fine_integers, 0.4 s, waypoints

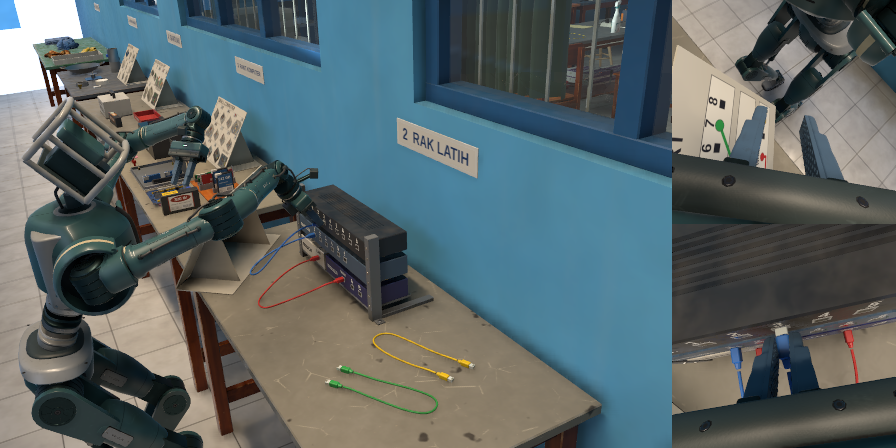R 661 -4 990, 56 6 -83, 10 -100 0, 12. L 320 247 1100, -46 -45 -76, -70 71 1, 34. Base. Camera 131 -1623 1742, 31 86 -41, 93 -37 -7
66055,-410,99029,-29682,-1430,-9110,1222,31981,24651,110025,9375,-22851,3342,3370,0,0,0

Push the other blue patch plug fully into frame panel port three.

67072,-344,99123,-29645,-1415,-9237,339,32019,24651,110006,9374,-22847,3339,3370,8,2,1
